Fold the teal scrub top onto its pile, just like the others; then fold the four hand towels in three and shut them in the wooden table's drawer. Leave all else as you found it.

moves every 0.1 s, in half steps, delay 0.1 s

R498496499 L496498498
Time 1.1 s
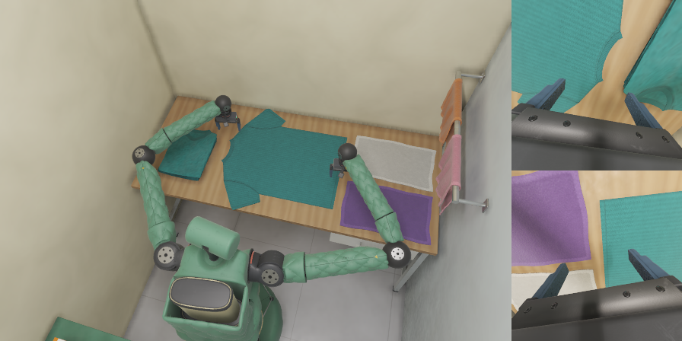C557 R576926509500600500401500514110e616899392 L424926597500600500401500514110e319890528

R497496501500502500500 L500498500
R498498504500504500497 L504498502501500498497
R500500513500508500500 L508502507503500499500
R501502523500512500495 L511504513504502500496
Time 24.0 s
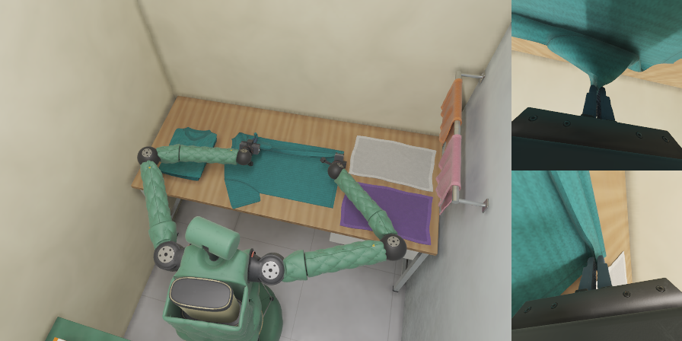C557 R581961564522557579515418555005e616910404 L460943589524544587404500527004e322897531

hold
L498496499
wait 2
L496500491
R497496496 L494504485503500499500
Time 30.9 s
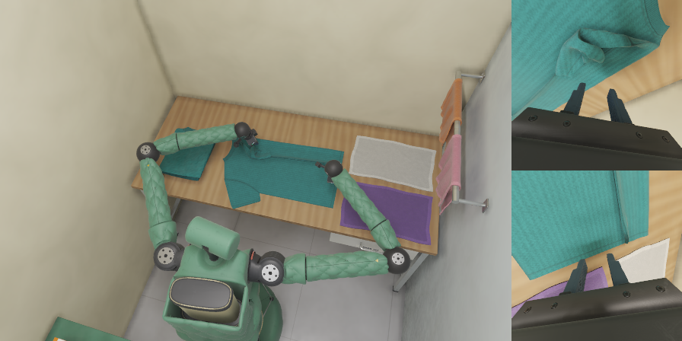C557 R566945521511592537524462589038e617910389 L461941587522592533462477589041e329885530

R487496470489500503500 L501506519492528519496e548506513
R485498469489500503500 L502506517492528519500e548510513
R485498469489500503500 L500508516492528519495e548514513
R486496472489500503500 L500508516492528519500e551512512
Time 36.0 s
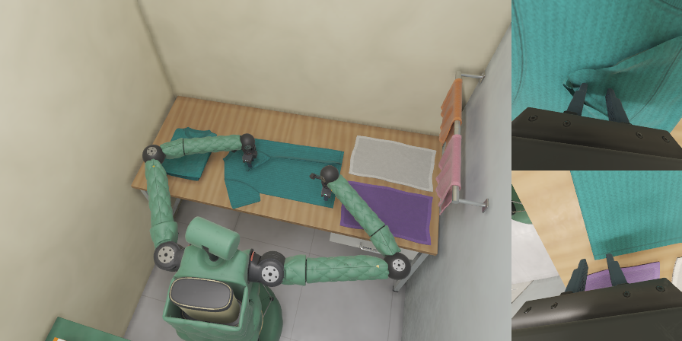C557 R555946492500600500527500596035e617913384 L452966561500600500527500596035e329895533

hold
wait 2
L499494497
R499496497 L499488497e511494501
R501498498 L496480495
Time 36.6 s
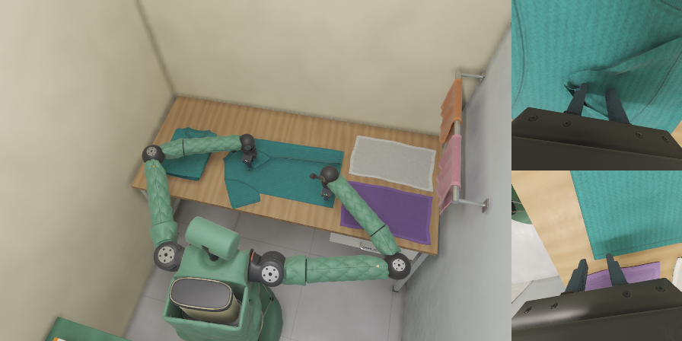C557 R555946492500600500527500596035e617913384 L452965561500600500527500596035e329894533

R504498497 L495472493
R504500497 L493464487
R504500497 L493460485
R504502497 L489468478
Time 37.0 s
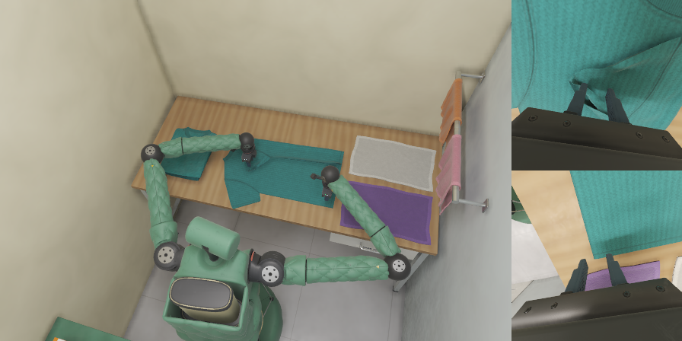C557 R556946492500600500527500596035e617914383 L451959559500600500527500596035e328890531

R505504498 L488478473
R505506498 L484488459e491490495
R505508498 L481494447
R504510497 L475496429
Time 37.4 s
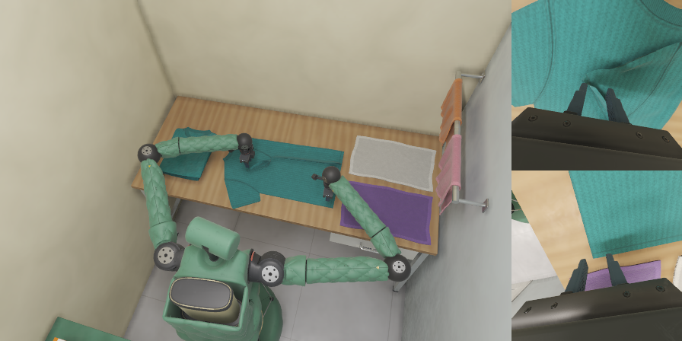C557 R558948492500600500527500596035e617915382 L448956552500600500527500596035e324888530

R504510497 L471498420
R504510497 L468496412e475496491
R505512498 L468498405e478492490
R504514497 L467498402e478492490
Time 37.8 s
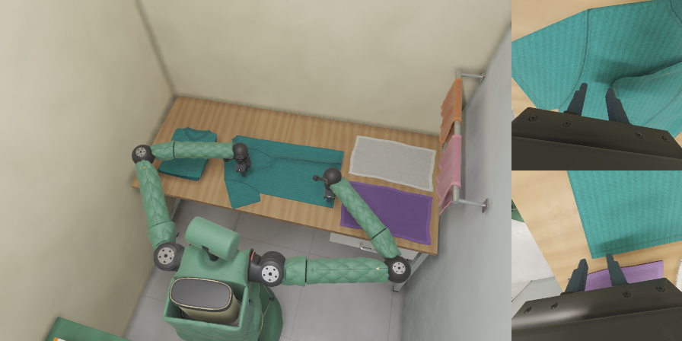C557 R559951492500600500527500596035e617916381 L443956534500600500527500596035e317886527

R503512499 L468498405e480496491
R503514499 L468498409e481496492
R503514499 L471498416e489496494
R501514498 L477496430
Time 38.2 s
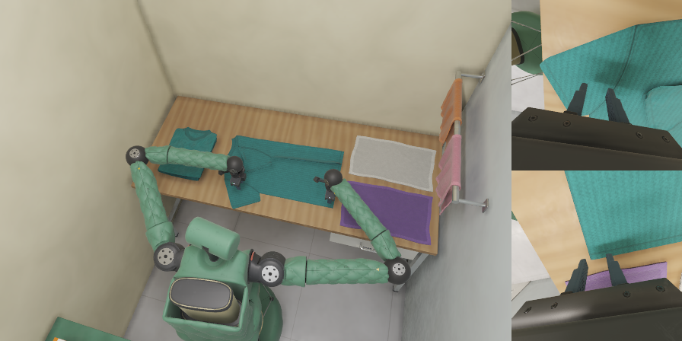C557 R560955492500600500527500596035e617917380 L436956512500600500527500596035e312884524

R500516500 L481498444
R500518500 L486502458
R501518498 L490506469
R501520498 L492518477
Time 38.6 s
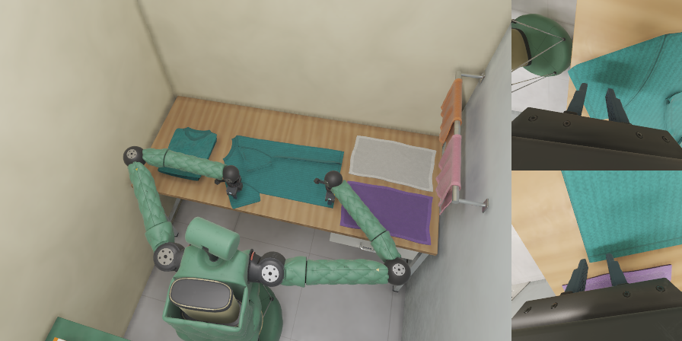C557 R561960492500600500527500596035e617918380 L433957502500600500527500596035e310884523

R500522500 L494528481
R500524500 L495534484e509516509
R500522500 L493536487
R498518499 L495530493
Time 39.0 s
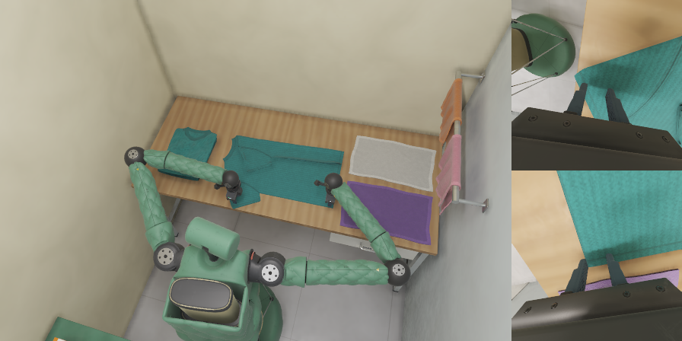C557 R561965492500600500527500596035e617919379 L432964499500600500527500596035e311886525

R498514499 L496524495
R499508497 L497516496
R499504497 L499508497
L498502499
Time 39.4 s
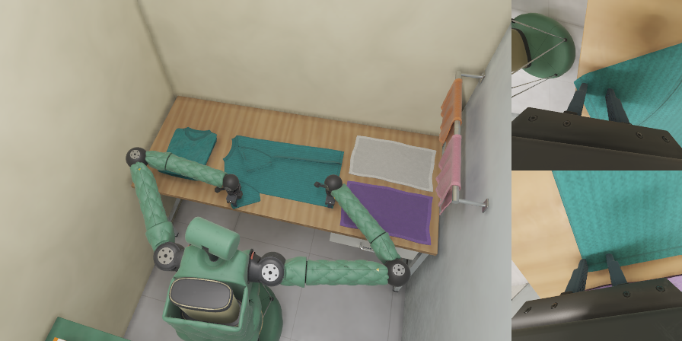C557 R561968492500600500527500596035e617919379 L432968499500600500527500596035e312889526

hold
hold
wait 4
R499498502498502499495 L499500502500500500495
R500498504498502499490 L501500503500500500490
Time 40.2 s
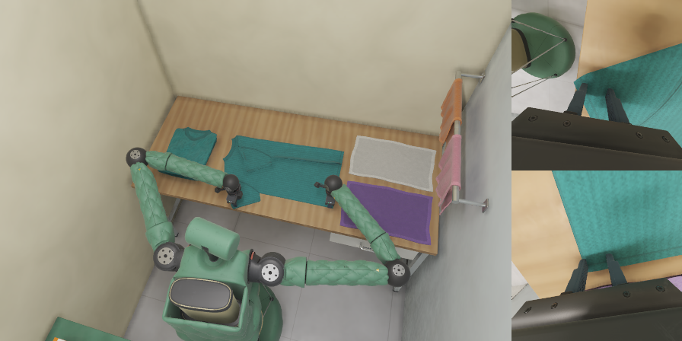C557 R561968492500600500527500596034e617919380 L432968499500600500527500596035e312889526

R500500504500500500500 L500500504
R499500502500500500490 L500500504500500500494
R499498502500500500500 L500500504
R500500504500500500495 L500500504500498500495
